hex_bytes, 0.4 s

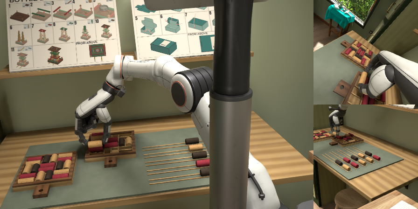R -259 542 1061, 1 100 -1, -99 1 -11, 28, tips 21 33 177, 22 101 178, 9 64 89, -15 61 80, -31 59 72. Base. Camera 629, -2 36 93, 100 6 0

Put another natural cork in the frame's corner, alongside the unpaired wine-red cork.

7F2811808800800800E7E7F37F58017F880E80180080080080380E7F2800800800800800800
